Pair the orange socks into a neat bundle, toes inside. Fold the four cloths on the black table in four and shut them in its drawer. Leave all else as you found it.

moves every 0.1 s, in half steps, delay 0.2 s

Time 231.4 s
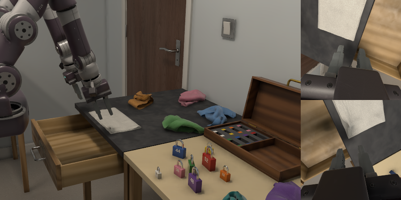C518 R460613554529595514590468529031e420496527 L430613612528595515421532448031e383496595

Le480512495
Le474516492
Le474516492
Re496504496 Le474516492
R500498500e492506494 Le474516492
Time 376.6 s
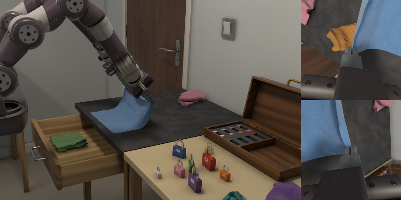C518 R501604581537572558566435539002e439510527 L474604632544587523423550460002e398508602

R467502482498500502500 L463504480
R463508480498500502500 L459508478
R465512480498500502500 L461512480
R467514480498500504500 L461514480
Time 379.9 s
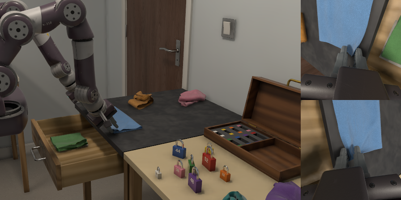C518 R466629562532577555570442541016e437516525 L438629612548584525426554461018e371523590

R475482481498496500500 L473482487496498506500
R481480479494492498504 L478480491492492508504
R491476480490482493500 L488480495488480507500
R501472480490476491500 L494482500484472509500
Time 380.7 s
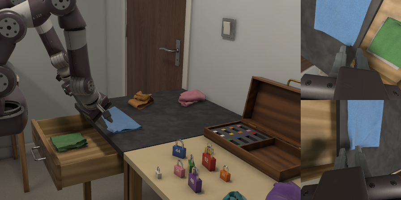C518 R461620554527580554558442557020e431507518 L431622610536591521431540440022e377508591

R502484492496490498500 L502490502
R498496498e506498498 Le496500500
R496498500500500500500e498502500 Le494504498
R498498500
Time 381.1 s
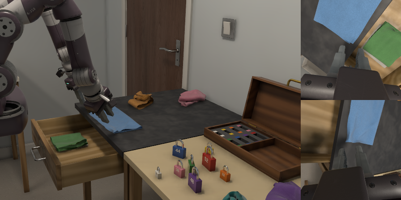C518 R462614551524582552546443568023e428501514 L432619610528595517440531426026e386502594

L500498500500500500503
R504482492496492496500 L504490504496490502500e506492504
R509462480492482492503 L508480508488480505500
R513448475490476491500 L511472513484474509500e515480515
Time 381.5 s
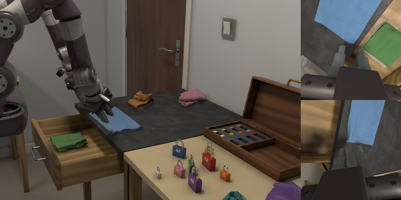C518 R462614551524582552546443568023e427501514 L432619610528595517440531426029e385502594

R519444473488476491500 L515476515484470509500e503496514
R513456481492484492500 L516478505484478507500e500498508
R504480492496492496500e490490495 L506488500e504498506
R500496498e494504498
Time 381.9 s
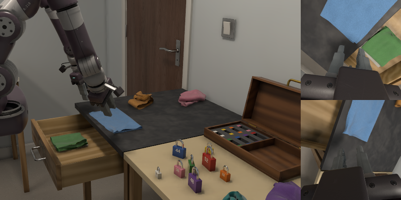C518 R466602545521584550529446579026e421492509 L436613613519598511454519413029e387498597

hold
hold
R506488492496490496500 L506500504498486500503
R517478485493480490500 L514502509494474502500
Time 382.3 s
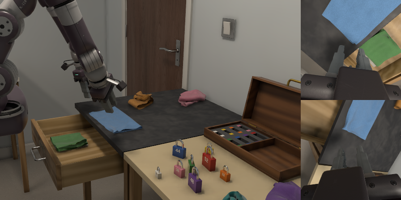C518 R466602545520585549527447580026e420493509 L436613613518598509455517412029e387499597

R523474483491476487500 L517504511494470504500
R523474483489474487500 L517506511494470504500
R523474481489474489500 L518508509494470504500
R521476483491474489500 L516508509494470504503
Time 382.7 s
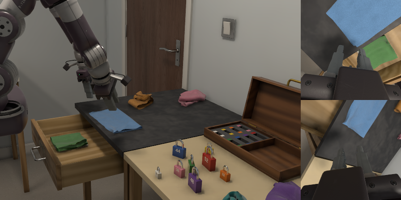C518 R469598542520586548514449585026e420492507 L439614615515598509469513406032e390501598

R523476483491474487500 L514510509494470504500
R523476483491476487500 L514512509494470504500
R521476485491476487500 L514512507494470504500
R523476485491474487500 L512514507494470502500
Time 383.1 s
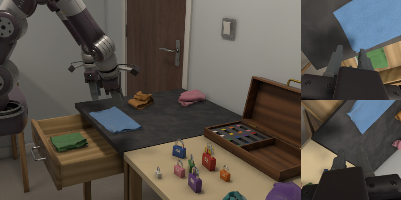C518 R475593538518588545492456589026e419491506 L443616617510599507491508401035e394505600

R523478483489474487500 L512514507494470502500
R523478483489476487503 L512514505494470504503
R525476483491474489500 L512516505494472504500
R525476483491472489500 L510520505496476502500
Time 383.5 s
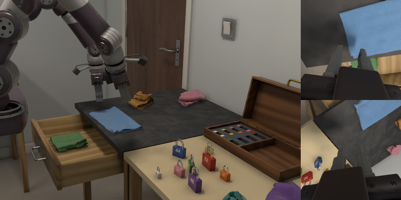C518 R480588535517589541471464589026e419490505 L446619618506600504514503401035e398509602

R525478483489472489500 L510526505498478502500
R525480483489472489500 L510528505498478504500
R523480485489472489500 L508526504498478504500
R521482487489470489500 L504524504498480502500
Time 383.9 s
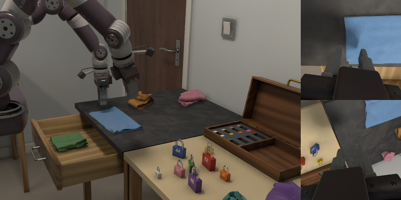C518 R486584531516591538451474583029e420491504 L448624619502600501534500406038e403514604

R516486491489470489500 L500520502498488500500
R512488493491472489500 L498516500
R510488493491470489500 L498514500
R510490493491470489500 L498512500
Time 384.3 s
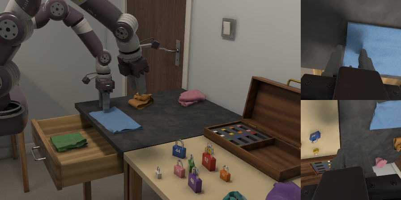C518 R491580528515593534431486571029e422492504 L450630620500600500546500411038e406520606

R508492494491470489500 L498512500
R506494496490472491500 L498510500
R502494500494484496500
R498498500498494498500
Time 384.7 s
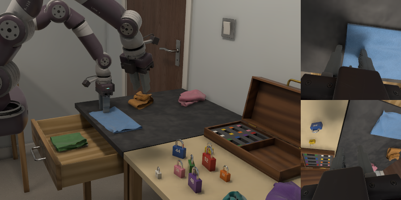C518 R494578526515594530415497552029e424492504 L450633620500600500546500411038e408522606

hold
hold
L498504498496500498494
L500504496492500496488
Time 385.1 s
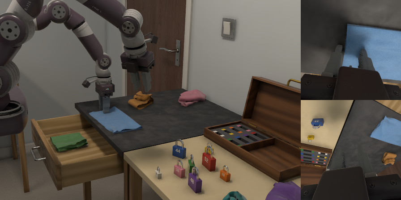C518 R494578526515594529412499547029e424493504 L450634620500600499546499411038e408522606

L500502494
L500502494498500498492
L500502494498500500500
L500502494498500500497
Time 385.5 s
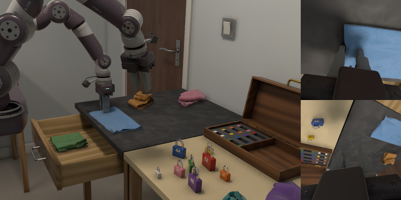C518 R494578526515594529412499548029e424493504 L450634619502600496546495411026e407522607

L500502492496500498500
L498502494496500498495
L498502494
L498502494498500500495
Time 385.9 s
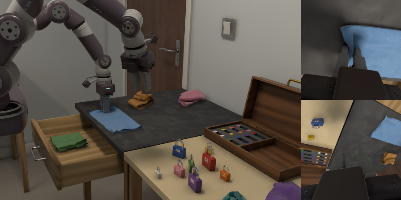C518 R494578526515594529412499548029e424493504 L451634618503600494546493412010e407522607

L500502492498500500495
L500502492
hold
L498502498
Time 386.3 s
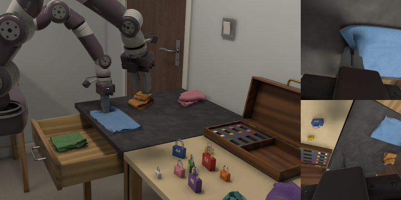C518 R494578526515594529412499548029e424492504 L452634616504600492546492412006e407522606

hold
hold
L498480494498500498500
L501458490
L503446488498500500490
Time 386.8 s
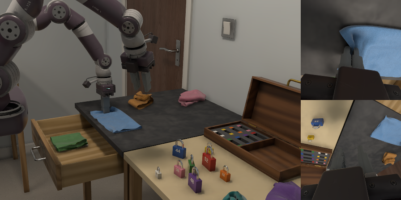C518 R495578526515594529412499548029e424493504 L452632616504600492546491412006e407521606

L503444488
L503446488
L503450488
L500470494
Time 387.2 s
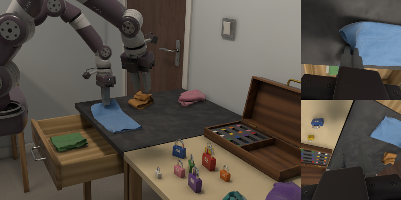C518 R494578526515594529412499548029e424492504 L453620613505599491546490412005e403514603

hold
hold
R498498502 L498498500
L498498500
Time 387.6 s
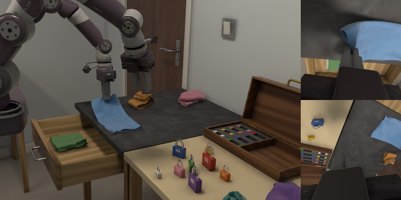C518 R494578526515594529412499548029e424492504 L454617612504599491546490412005e401512603

L498492498500500498500
L505464484498500494500
L510434470497500490500
L510422462497500488500
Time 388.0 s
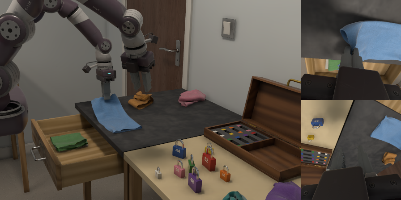C518 R495578526515594529412499548029e424492504 L454615612505599491546489412005e401512602

L510422456495502488500
L510426454495502488500
L508426454495500488500
L503424450497500490500
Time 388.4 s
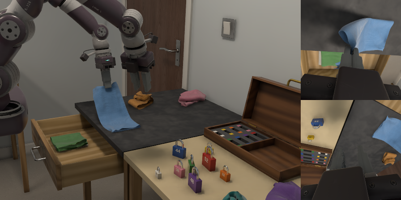C518 R494578526515594529412499548029e424493504 L457597602516598488544482412005e392501596

L497424444500502492500
L489424439500500492500
L481428435500500492500
L477444435500502492500
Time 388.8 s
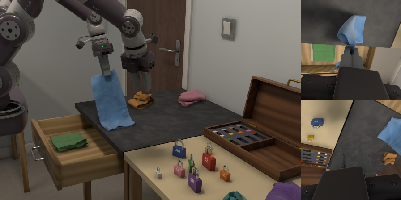C518 R495578526515594529412499548029e424493504 L457583591522597487543479412005e384495591

L477462435498502494500
L477482437498500500500
L477496437500500506500
L475506437499500510500
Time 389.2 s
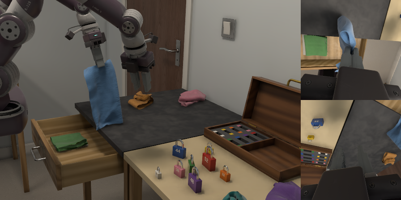C518 R494578526515594529412499548029e424493504 L453572577527595487541477412005e374490585

L475510437499500510500
L475512437497500510500
L475512441497500510500
L479514447500500508500
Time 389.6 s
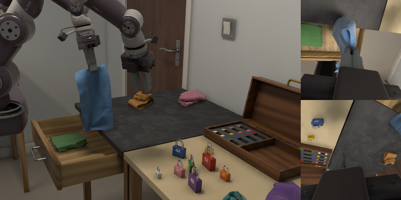C518 R495578526515594529412499548029e424493504 L447574561520597488543480412005e373489580

L484516453500500508500
L488518457501498510500
L492522462505498510500
L494526466508500508500
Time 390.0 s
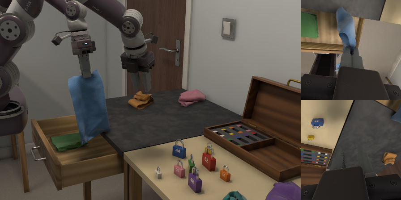C518 R495578526515594529412499548029e424493504 L444578550513599489545484412005e376491575

L494530468508500508500
L493536472508500508500
L495540474508500508500
L497542478506500508500
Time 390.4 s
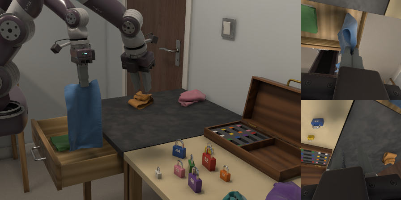C518 R495578526515594529412499548029e424493504 L443584544506600495546492412005e380494571

L497542482506500508500
L497526488
hold
L496498502500500500500
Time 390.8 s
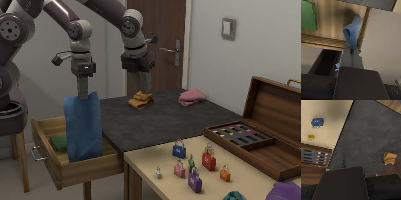C518 R495578526515594529412499548029e424493504 L443593539500600500547500411005e388501564

hold
hold
hold
hold
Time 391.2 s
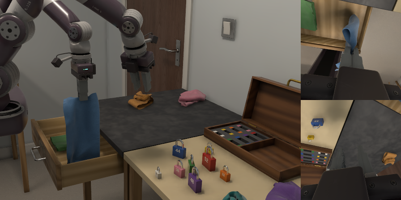C518 R494578526515594529412499548029e424493504 L443593539500600500547500411005e388501564

hold
hold
hold
hold
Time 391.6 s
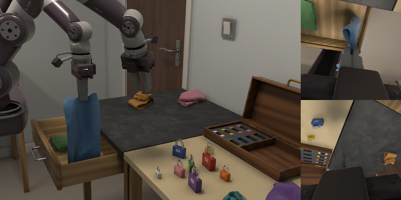C518 R495578526515594529412499548029e424493504 L443593539500600500547500411005e388501564

hold
hold
hold
hold
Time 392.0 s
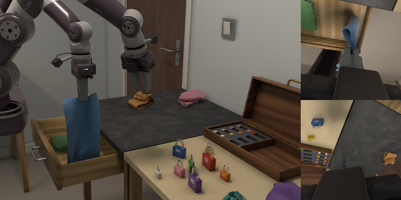C518 R495578526515594529412499548029e424493504 L443593539500600500547500411005e388501564

hold
hold
hold
hold
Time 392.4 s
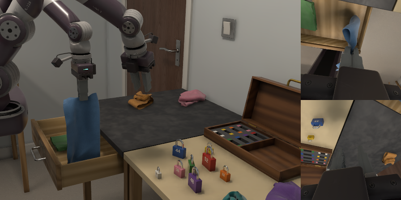C518 R495578526515594529412499548029e424493504 L443593539500600500547500411005e388501564

hold
hold
hold
hold
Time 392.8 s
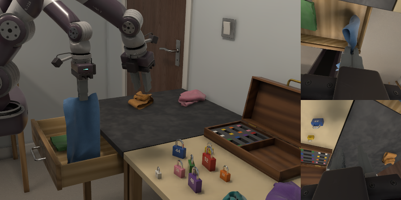C518 R495578526515594529412499548029e424493504 L443593539500600500547500411005e388501564

hold
L496512506
L493526510
L489532515
L485534521
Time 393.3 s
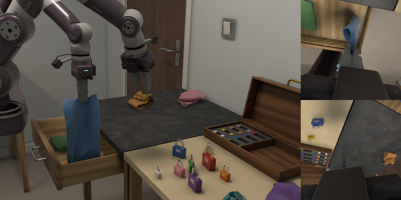C518 R495578526515594529412499548029e424493504 L442595539500600500547500411005e388501564

L483538527
L480540533502500500500
L476544541504500502500
L471546551506500502500
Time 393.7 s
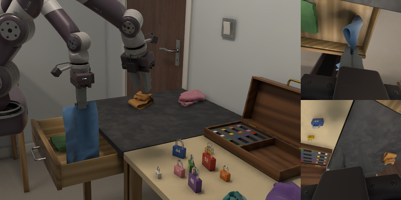C518 R495578526515594529412499548029e424493504 L440604544500600500547500412005e389502565

L467548560508500502500
L463548564510500505500
L460546568510500505500
L462542566510500505500
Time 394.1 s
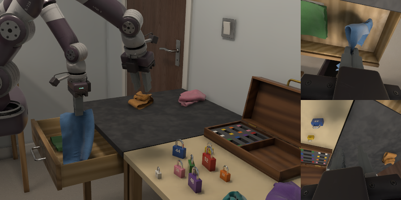C518 R495578526515594529412499548029e424493504 L433616558497600505547506412005e392504569

L465538564510500505500
L467534560508500504500
L469530550506500502500
L474524541506500500500
